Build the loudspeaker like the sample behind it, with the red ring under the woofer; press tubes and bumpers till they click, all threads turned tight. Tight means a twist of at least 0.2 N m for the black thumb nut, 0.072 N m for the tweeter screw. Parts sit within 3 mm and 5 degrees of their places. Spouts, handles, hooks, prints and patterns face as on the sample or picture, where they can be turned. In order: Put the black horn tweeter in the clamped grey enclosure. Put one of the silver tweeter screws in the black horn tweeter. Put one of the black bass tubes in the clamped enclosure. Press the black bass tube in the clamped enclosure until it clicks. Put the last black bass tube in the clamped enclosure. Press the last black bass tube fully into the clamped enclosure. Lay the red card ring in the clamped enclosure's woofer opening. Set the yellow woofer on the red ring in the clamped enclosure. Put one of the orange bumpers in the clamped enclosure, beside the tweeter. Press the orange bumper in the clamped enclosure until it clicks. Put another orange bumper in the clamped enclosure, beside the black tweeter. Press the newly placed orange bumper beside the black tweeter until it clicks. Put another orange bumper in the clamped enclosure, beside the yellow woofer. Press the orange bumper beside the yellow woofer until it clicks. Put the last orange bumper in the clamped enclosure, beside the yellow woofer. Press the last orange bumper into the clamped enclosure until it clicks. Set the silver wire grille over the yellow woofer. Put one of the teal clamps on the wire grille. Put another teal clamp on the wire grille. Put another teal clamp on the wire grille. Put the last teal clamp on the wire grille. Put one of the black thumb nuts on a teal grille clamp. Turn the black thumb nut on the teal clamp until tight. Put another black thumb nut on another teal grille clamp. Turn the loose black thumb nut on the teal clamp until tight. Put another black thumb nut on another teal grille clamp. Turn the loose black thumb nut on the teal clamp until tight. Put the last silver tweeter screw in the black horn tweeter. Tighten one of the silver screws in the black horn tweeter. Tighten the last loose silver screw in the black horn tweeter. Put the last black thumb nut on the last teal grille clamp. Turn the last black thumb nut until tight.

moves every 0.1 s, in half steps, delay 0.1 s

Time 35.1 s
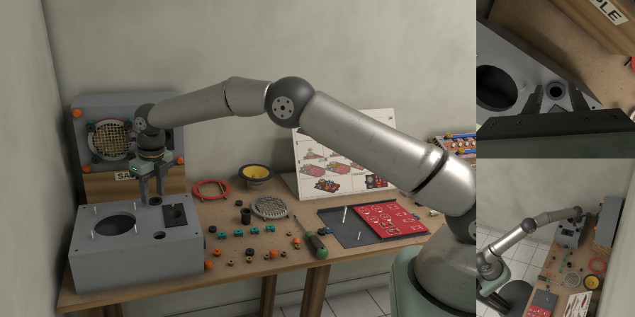C527 R448634456495600503556500583044e529551417

hold
hold
R500504500
R500510500
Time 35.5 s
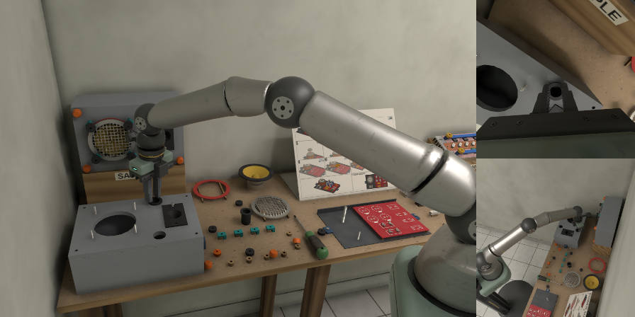C527 R448635456495600503556500583019e529551417

R500516500
R500524500
R501534499
R501544499
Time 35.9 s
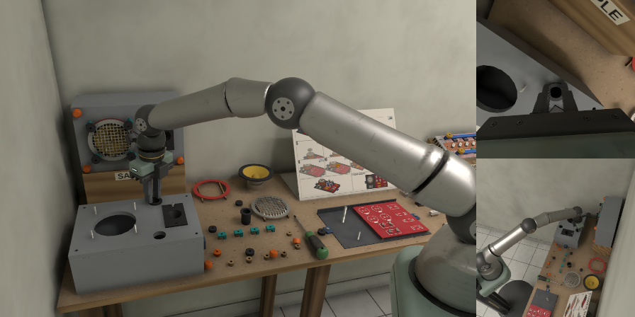C527 R448635456494600503556501583019e529551417

R501552499
R501556499
R501560499
hold
hold
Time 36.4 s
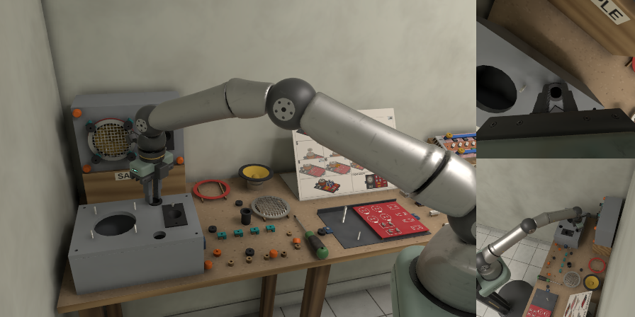C527 R448635456494600503556500583019e529552417

R501562499
R501564499
R501566499
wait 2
R500532500
R500500500
R501482501
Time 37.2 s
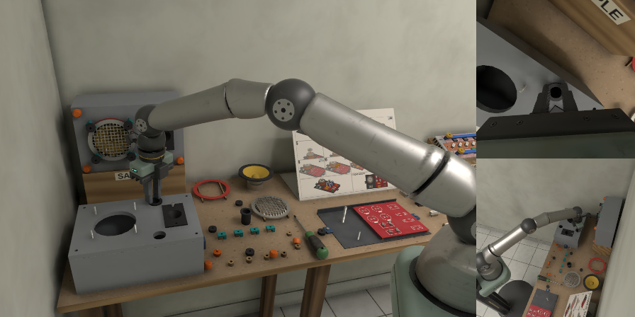C527 R448635456496600503556500583019e529552417

R508468503500502500500
R538462511500504500500
R569466521499508499516
R590476529499508499500
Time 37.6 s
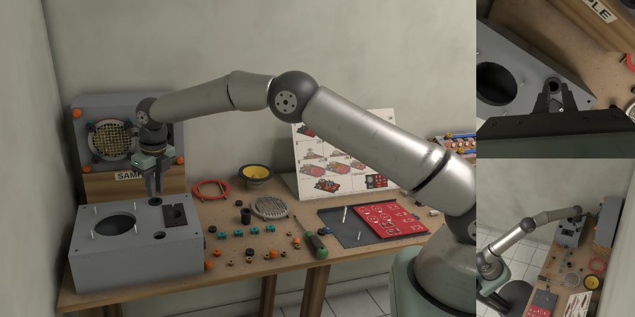C527 R454629457496600502558500582022e534540417

R597498530499506499509
R601512529499506499500e556442522
R601518529499506499500
R598526529499506499500
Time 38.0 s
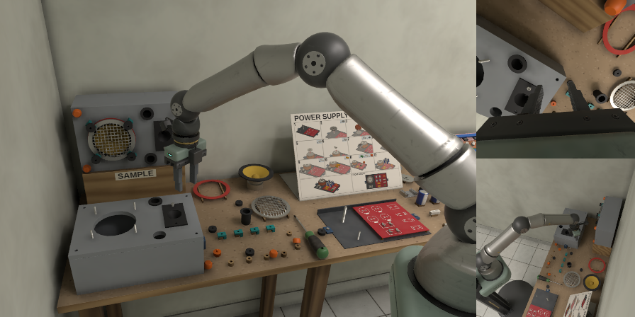C527 R475629464497600502562500578045e547527421

R597532527497506497500
R595538529497506497500
R592544529499506499500
R585550524500506497500
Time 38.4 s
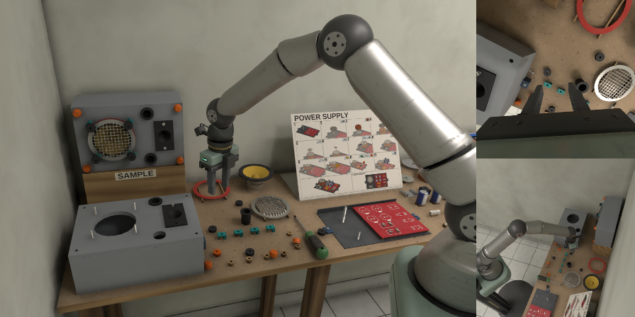C527 R497636470498600500566501575045e555522426

R574554521500506497500
R555556517499506499500
R535552511499504499500
R515538505
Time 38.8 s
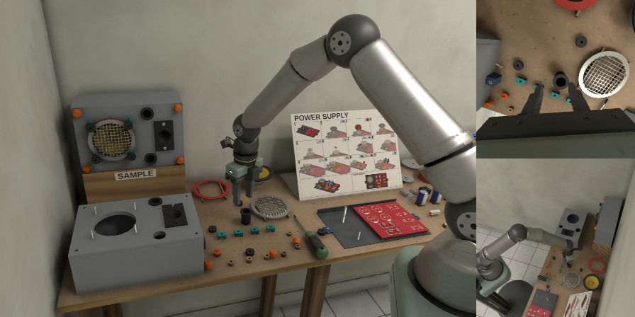C527 R512648474500600500569500572045e557525431

R504524502
R501512501
R500504500
hold
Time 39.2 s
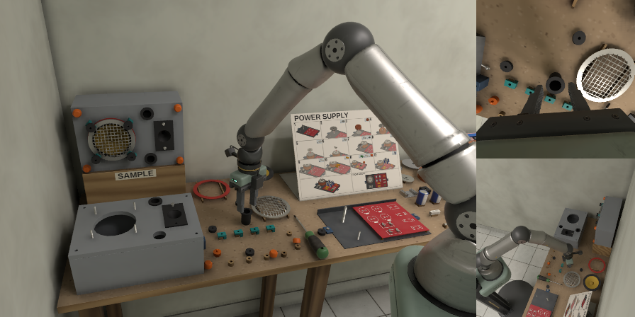C527 R513653475500600500569500572045e556527433

hold
R499508499
R499518499
R500520500
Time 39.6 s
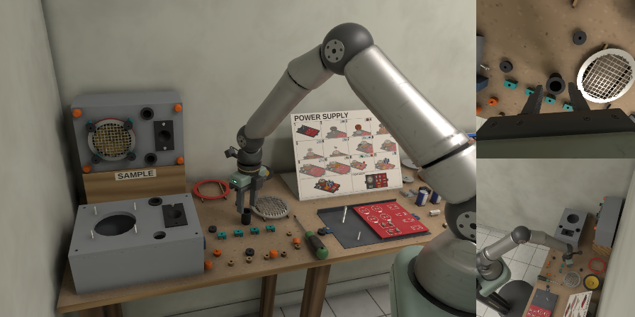C527 R513655475500600500569500572045e556528433

R501514499
R500508500
hold
R500500500
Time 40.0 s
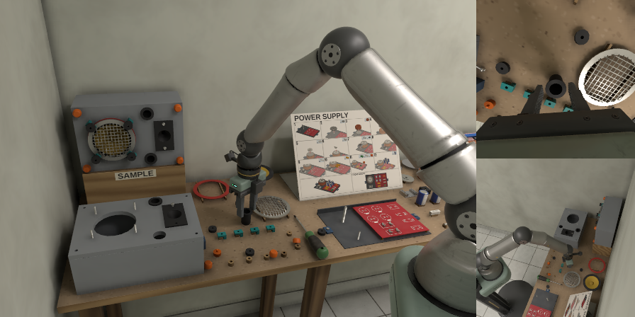C527 R513657474500600500569500572045e555529434

R500500500500500500460
R500500500500500500460
R500500500500500500463
hold
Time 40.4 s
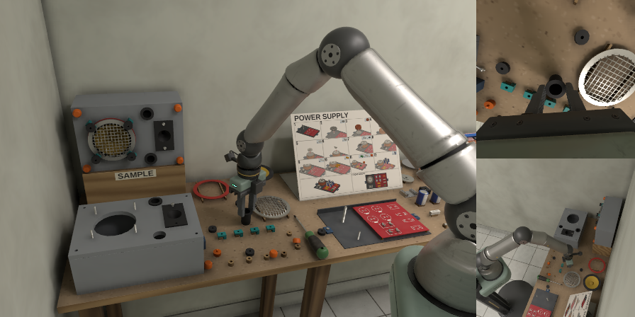C527 R513657474500600500569500572036e555529434

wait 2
R500486500
R499470499500502500500
R492446491500504500500
R482428481500508500500
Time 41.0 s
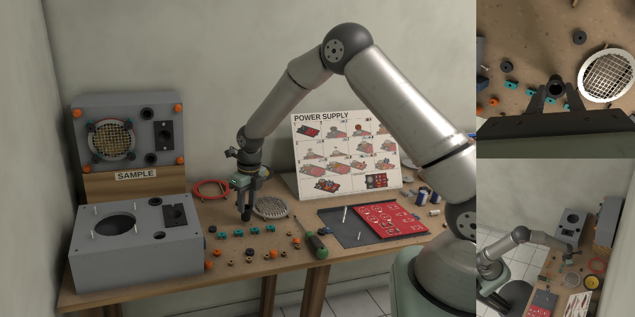C527 R512650474500600500570500571036e557525431

R470422468500510500500
R459426456499510499500
R449432449499510499500
R444440443500510500500
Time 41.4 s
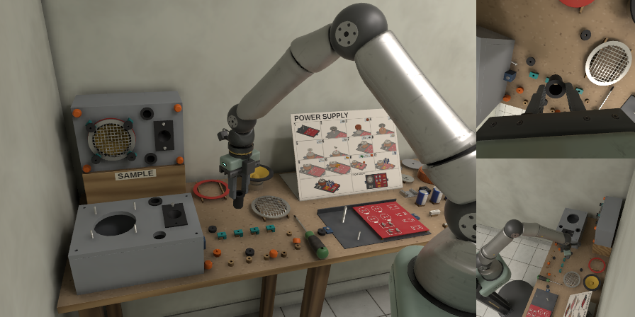C527 R503633465500600500576500565036e557516420

R440448438500510500500
R437456436500508500500
R436462434500508500500
R434468433500510500500
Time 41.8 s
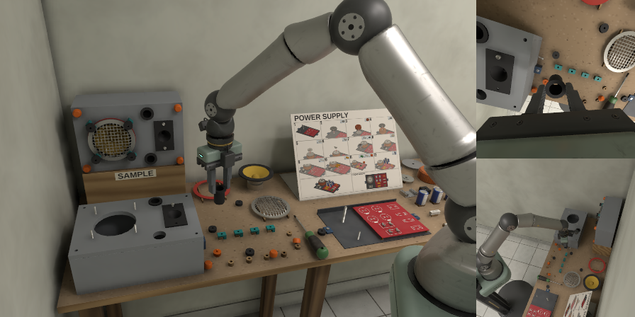C527 R490623450500600500580500560036e553514410

R433474431500510500500
R432478430500508500500
R430484428499510501500
R432494430499510501500
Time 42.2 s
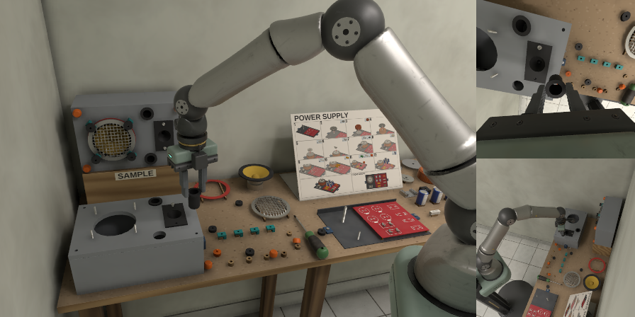C527 R474618435500600500585500553036e546516402

R434504433500510500500
R440514438500512500500
R456526453500512500500
R473534471501510501500
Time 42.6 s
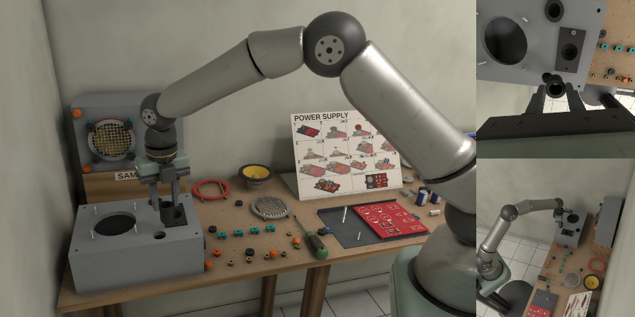C527 R461621421501600500589499546036e538522396

R486530485
R496520496
R499510501
hold
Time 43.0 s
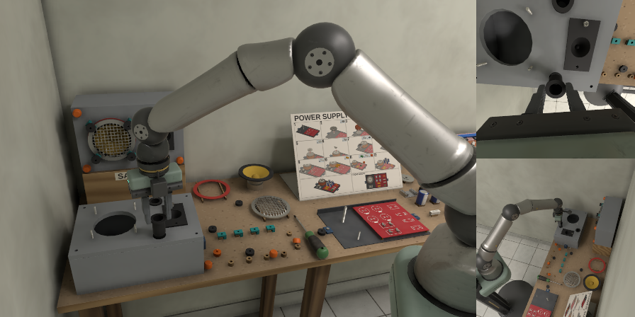C527 R460625419500600500590500544036e536524395

R500500500
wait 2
R500502500
R501504499
R501506499
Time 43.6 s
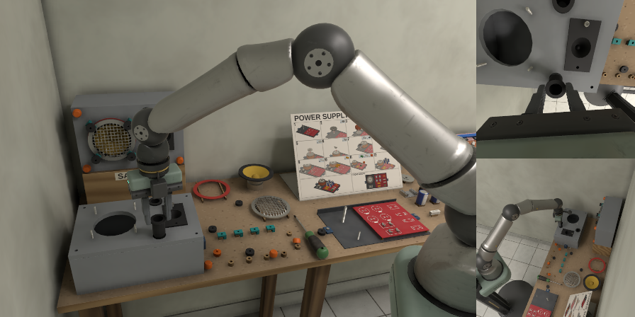C527 R460626419500600500590500544036e536525395

R500510500
R500520500
R500530500
R500536500
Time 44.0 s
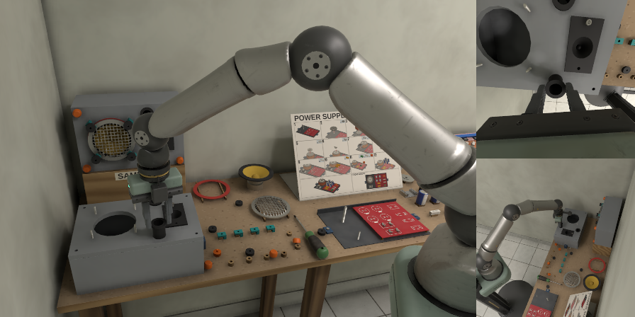C527 R460629419500600500590500544036e535526395

R500536500
R500526500
R500516500
hold
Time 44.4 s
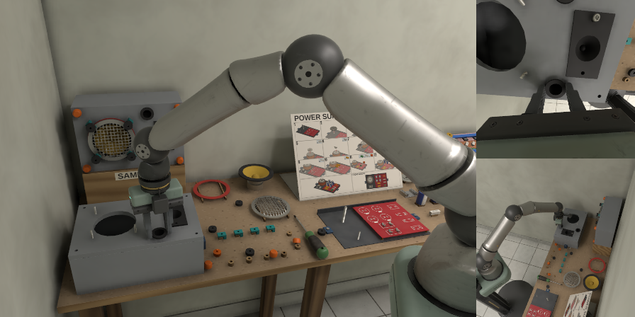C527 R459636420500600500590500544036e532529396

hold
R501500499
hold
R501500499499500499510
R501500499499500499509
hold
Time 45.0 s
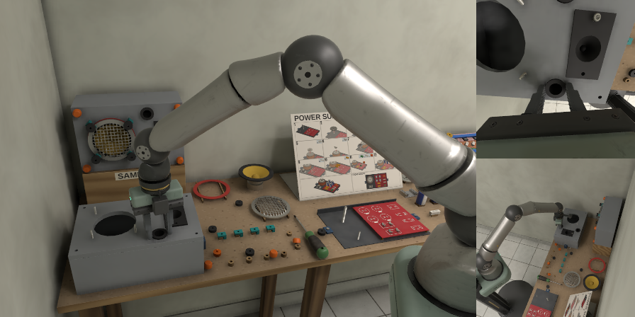C527 R460636419500600500590500544046e532529396

hold
hold
R499494501
R499488501500500500475
R500490500
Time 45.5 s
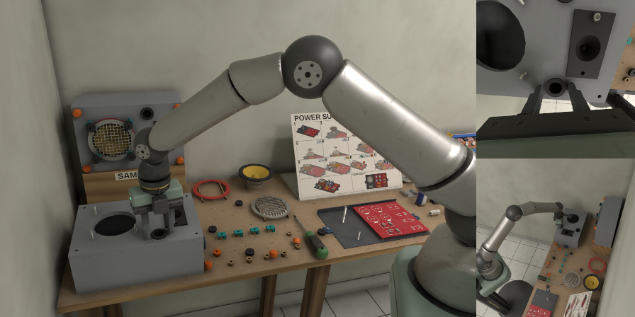C527 R460635419500600500590500544034e533529396

hold
R500500500
R500502500
R501510501
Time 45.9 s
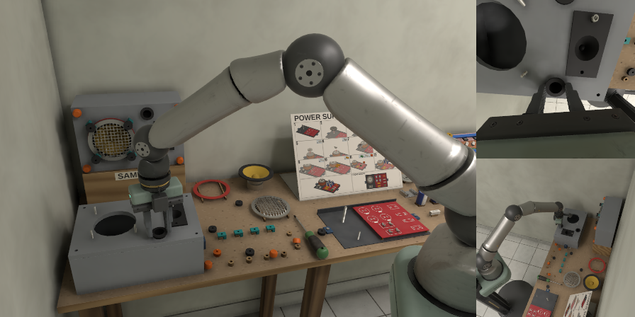C527 R460635419500600500590500544034e533529396

R501518501
R501524501
R503534500500500500500
R503542500
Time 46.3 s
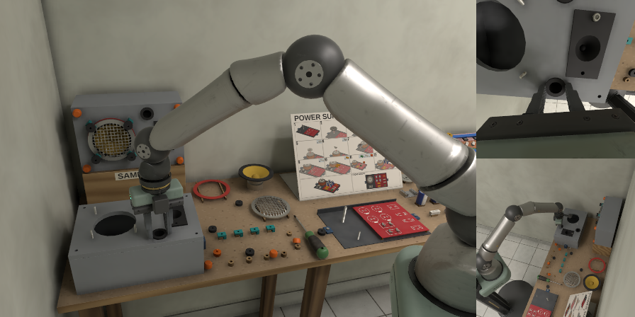C527 R460636419499600500590501544034e532529396

R503546500
R503544500
hold
hold
R501522501
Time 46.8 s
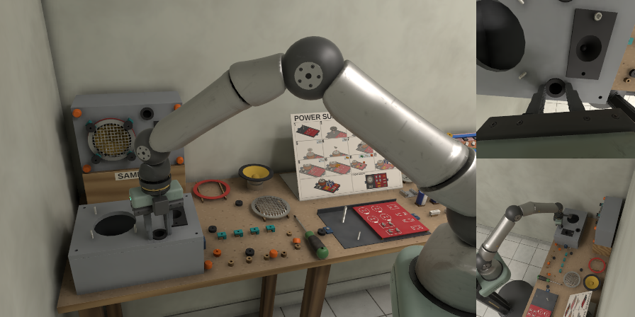C527 R460637419500600500590500544034e532530396

R501504501500500500512
R501500501
hold
hold
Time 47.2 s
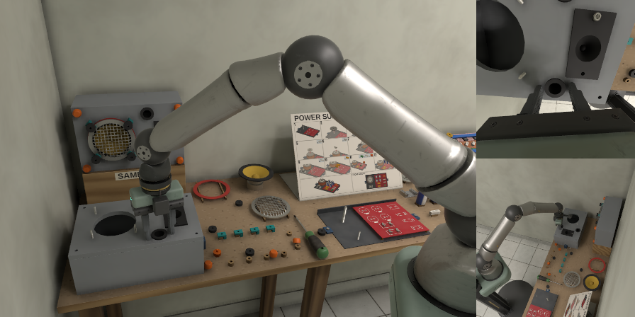C527 R460637419500600500590500544046e533529396

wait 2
R499492501e504498507
R500486500
R500486500
R500490497
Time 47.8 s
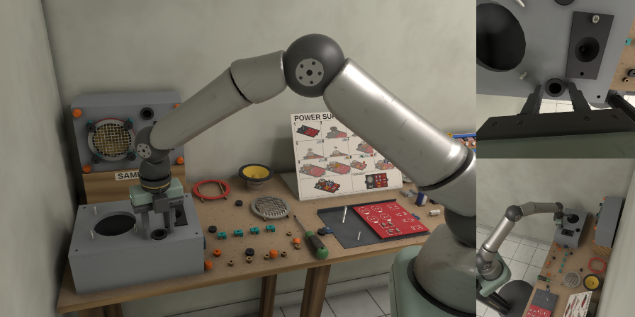C527 R460635420500600500590500544046e533528397

hold
hold
R500500500499500499474
hold
